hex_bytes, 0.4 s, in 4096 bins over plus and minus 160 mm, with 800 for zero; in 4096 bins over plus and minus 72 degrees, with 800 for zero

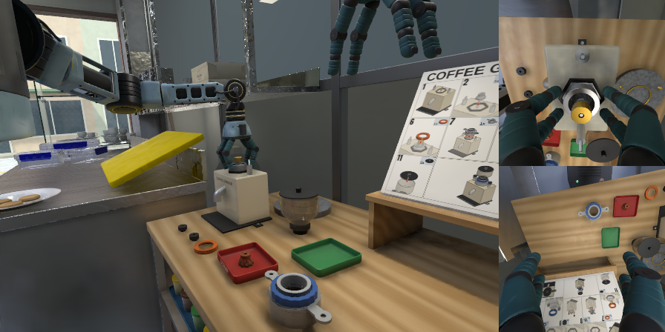R 175 -65 400, 0 100 0, -36 0 93, 112, tips 19 -66 131, 19 66 131, -19 66 131, -19 -66 131. L -42 150 864, 0 100 0, 86 0 52, 56, tips 19 36 131, 19 -36 131, -19 -36 131, -19 35 131. Base. Camera 324, -1 18 98, 100 6 0

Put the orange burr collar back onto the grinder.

8008008008008008000008008008008008008008008008008008008007FF7F977C80080080073D8008008008008008008008108018007F4802800800800
